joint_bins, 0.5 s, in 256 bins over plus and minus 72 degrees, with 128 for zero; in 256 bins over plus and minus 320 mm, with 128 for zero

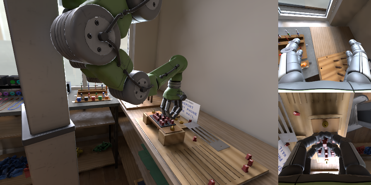R joints -8 -49 85 71 130 135 -21, 382 -153 140, 1 0 -100, -93 36 -1, 0, tips 18 -7 146, 18 6 146, -18 12 147, -18 -12 147. L joints 42 2 39 100 145 109 -106, 497 572 352, 59 52 -62, 78 -57 26, 126, tips 18 74 147, 18 -74 147, -18 -74 147, -18 74 147. Torso joints 757. Base. Camera -148 -495 425, 64 72 -27, 75 -66 5

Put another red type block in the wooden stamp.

128 128 124 130 131 123 130 0 128 128 128 128 128 128 128 128 128 128 128 128 128 128 130 128 127 130 127 255 128 128 128 128 128 128 128 128 128 128 128 128 126 128 128 128
